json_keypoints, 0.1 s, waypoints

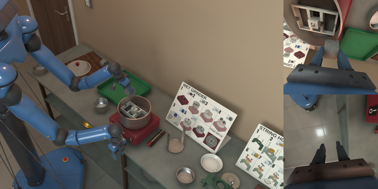R 568 -268 918, 0 0 -100, 73 68 0, 36. L 635 135 1058, 33 17 -93, -66 75 -10, 45. Base. Camera 656 -1190 2278, 4 72 -69, 100 -5 0
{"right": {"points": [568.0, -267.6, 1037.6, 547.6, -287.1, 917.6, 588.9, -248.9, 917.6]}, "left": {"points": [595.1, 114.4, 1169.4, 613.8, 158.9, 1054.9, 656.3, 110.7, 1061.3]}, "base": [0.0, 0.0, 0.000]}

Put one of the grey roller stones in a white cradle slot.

{"right": {"points": [567.4, -268.1, 1038.2, 547.0, -287.5, 918.2, 588.4, -249.3, 918.2]}, "left": {"points": [645.1, 25.2, 1187.0, 658.1, 67.9, 1072.3, 695.1, 27.8, 1074.6]}, "base": [0.1, 0.2, -0.001]}
